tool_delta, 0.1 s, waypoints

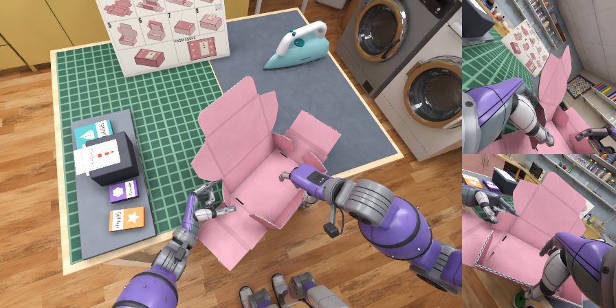R 210 630 198, -3 100 4, -62 -4 79, 51, tips 15 2 124, 15 91 125, 6 44 74, -10 41 66. L 20 654 192, 90 5 43, 43 0 -90, 52, tips 16 -1 126, 15 -92 127, 6 -44 69, -10 -41 61. Base. Camera 719, 6 90 44, 100 -6 0

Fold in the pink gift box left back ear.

R452509453488502491501t500500500i500500500m500500500r500500500 L499500500499500500498t499498500i500503500m500500498r500500498 B500500500
